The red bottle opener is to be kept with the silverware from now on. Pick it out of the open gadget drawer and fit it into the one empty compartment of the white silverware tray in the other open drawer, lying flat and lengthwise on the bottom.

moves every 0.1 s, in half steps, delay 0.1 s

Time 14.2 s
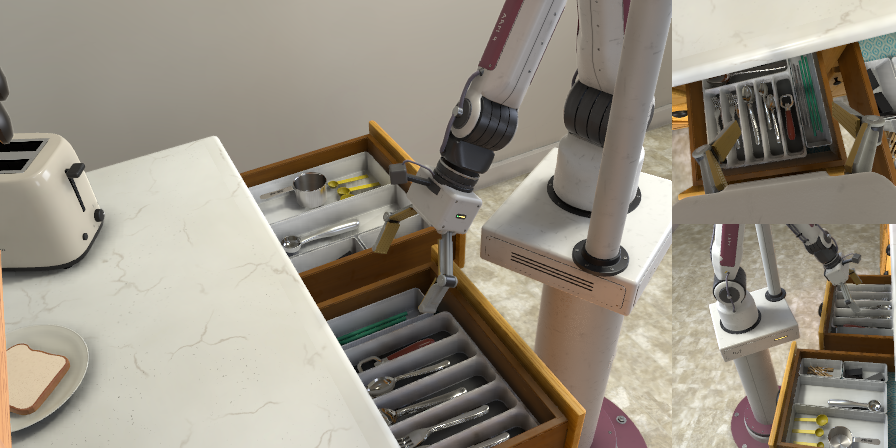C539 R508688441454586478459502591144

done
